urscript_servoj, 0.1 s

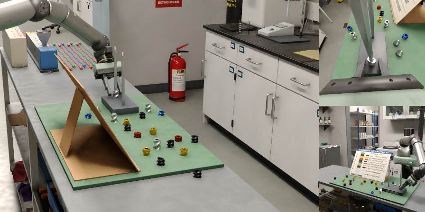R joints -32 75 -2 50 -37 79 -49, 651 202 61, 7 -68 -73, -100 -9 0, 35. Torso joints 587. Base. Camera 97 -1693 661, 35 88 -32, 93 -36 1
servoj([-0.5540, 1.3067, -0.0427, 0.8775, -0.6399, 1.3743, -0.8615])
rq_move(174)
set_torso([0.587])
set_base([0.000, 0.000, 0.0000])

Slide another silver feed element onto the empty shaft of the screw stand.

servoj([-0.5967, 1.2469, -0.0369, 0.9657, -0.6414, 1.3610, -0.8306])
set_base([0.000, 0.000, 0.0001])
